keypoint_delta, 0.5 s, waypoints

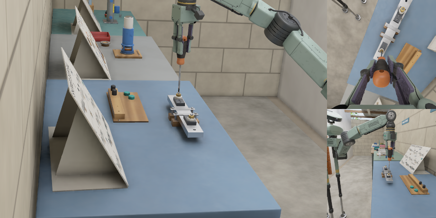R 97 444 1825, 0 100 0, -81 0 -59, 30. Base. Camera 681, 2 35 94, 100 -7 0

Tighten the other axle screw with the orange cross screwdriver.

R498503499476500462523500540 B500500500
